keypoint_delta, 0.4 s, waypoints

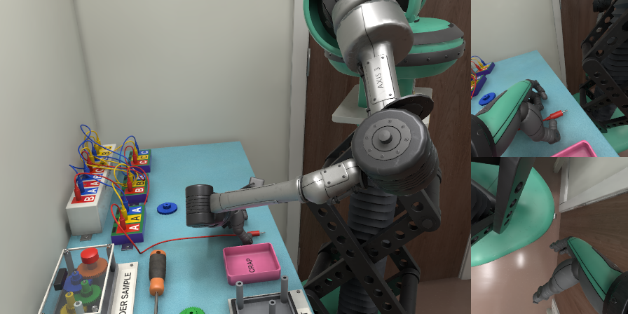R 457 869 1138, 64 73 -24, -63 68 37, 96, tips 15 -12 123, 21 106 124, 4 106 125, -13 107 122, -28 104 102. L 15 511 722, 43 88 18, 10 15 -98, 30, tips 16 -16 107, 16 -77 108, 6 -43 74, -10 -40 66, -21 -39 60. Base. Camera 1319, -1 42 91, 100 3 0

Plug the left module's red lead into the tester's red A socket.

Rt500500500i500500500m500500500r500500500 L502507502501496487503508468t501494499i501510500m500500499r500500500l500500500 B500500500
